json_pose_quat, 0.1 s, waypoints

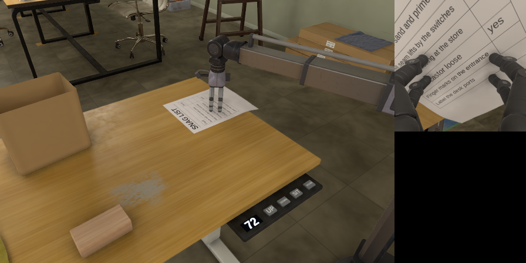R 174 -900 838, 0 0 -100, -79 -62 0, 89, tips 18 -55 147, 18 50 146, -18 54 146, -18 -57 146. Camera 1035 -218 1515, -59 -54 -61, -68 73 1
{"arm": {"position": [0.174, -0.900, 0.838], "rotation": [0.002, 0.899, -0.438, -0.001], "gripper": 0.089, "thumb": [0.018, -0.055, 0.147], "index": [0.018, 0.050, 0.146], "middle": [-0.018, 0.054, 0.146], "ring": [-0.018, -0.057, 0.146]}}

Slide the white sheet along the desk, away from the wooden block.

{"arm": {"position": [0.172, -0.902, 0.837], "rotation": [0.003, 0.899, -0.438, -0.002], "gripper": 0.087, "index": [0.018, 0.050, 0.147], "middle": [-0.018, 0.055, 0.147], "ring": [-0.018, -0.053, 0.148]}}
